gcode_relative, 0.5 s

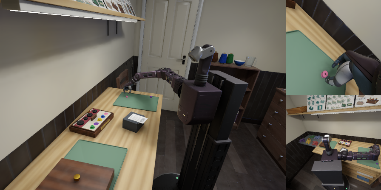R 349 -658 51, 0 0 -100, 93 -37 0, 18, tips 13 18 104, 13 61 105, 5 37 62, -8 34 55, -18 33 50. Base. Camera 566 743 669, -24 -88 -41, -97 22 8

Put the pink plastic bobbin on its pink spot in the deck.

G91 G1 X1.1 Y1.1 Z0.2 A0.0 B0.0 C0.0 S18.6
